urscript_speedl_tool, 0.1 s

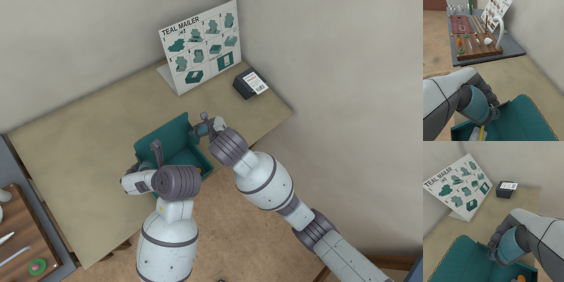R 66 751 376, -60 77 19, 63 32 70, 1, tips 22 45 153, 29 65 155, 6 67 154. L -105 750 232, -5 78 62, 81 -33 48, 1, tips 22 -45 153, 30 -66 155, 6 -68 154. Base. Camera 950, 15 90 41, 99 -16 0

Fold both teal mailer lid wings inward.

speedl(in_tool([-0.045, -0.010, 0.003, 0.00, 0.33, 0.33]), a=5) # right
rq_move(254) # right
set_thumb([0.000, 0.000, 0.000]) # right
set_index([0.000, 0.000, 0.000]) # right
set_middle([0.000, 0.000, 0.000]) # right
speedl(in_tool([-0.051, 0.016, 0.002, -0.10, 0.33, -0.37]), a=5) # left
rq_move(255) # left
set_thumb([0.000, 0.000, 0.000]) # left
set_index([0.000, 0.000, 0.000]) # left
set_middle([0.000, 0.000, 0.000]) # left
set_base([0.000, 0.000, 0.00])
